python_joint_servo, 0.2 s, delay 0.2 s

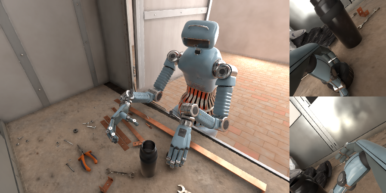R joints 71 12 15 80 53 -54 35, 844 -1 152, 0 97 -24, 100 0 0, 108, tips 16 26 127, 25 151 127, 7 152 128, -11 152 123, -28 154 105. L joints 54 25 -4 115 -4 -94 36, 715 197 19, 0 0 -100, -95 -31 0, 73, tips 16 -46 128, 25 -135 127, 6 -135 127, -11 -131 122, -28 -134 106. Torso joints 20. Camera 1116 396 668, -59 -58 -56, -70 72 -1
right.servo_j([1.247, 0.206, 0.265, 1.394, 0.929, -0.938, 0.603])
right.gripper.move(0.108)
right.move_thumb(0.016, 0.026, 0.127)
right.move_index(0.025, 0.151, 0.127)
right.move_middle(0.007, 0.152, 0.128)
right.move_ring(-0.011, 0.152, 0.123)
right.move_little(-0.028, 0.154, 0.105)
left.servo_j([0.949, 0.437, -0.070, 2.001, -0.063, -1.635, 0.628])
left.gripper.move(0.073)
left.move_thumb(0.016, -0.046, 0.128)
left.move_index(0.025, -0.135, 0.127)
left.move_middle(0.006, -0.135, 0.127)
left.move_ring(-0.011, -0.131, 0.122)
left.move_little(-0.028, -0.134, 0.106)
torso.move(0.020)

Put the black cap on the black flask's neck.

right.move_thumb(0.016, 0.027, 0.126)
right.move_middle(0.007, 0.151, 0.128)
left.servo_j([0.951, 0.438, -0.070, 2.002, -0.063, -1.637, 0.627])
left.gripper.move(0.053)
left.move_thumb(0.016, -0.064, 0.128)
left.move_index(0.024, -0.121, 0.128)
left.move_middle(0.006, -0.126, 0.127)
left.move_ring(-0.011, -0.129, 0.122)
left.move_little(-0.028, -0.131, 0.106)
